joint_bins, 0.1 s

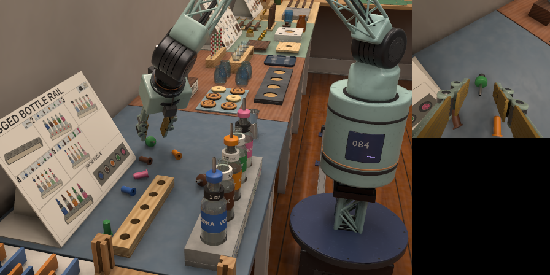R joints 39 46 92 -42 58 -50, 540 -653 72, -44 -37 -82, -64 77 -1, 56. Torso joints 21. Base. Camera 1703 -175 665, -87 -23 -44, -26 97 0

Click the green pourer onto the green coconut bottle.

129 129 129 126 125 130 81 128 128 128 128
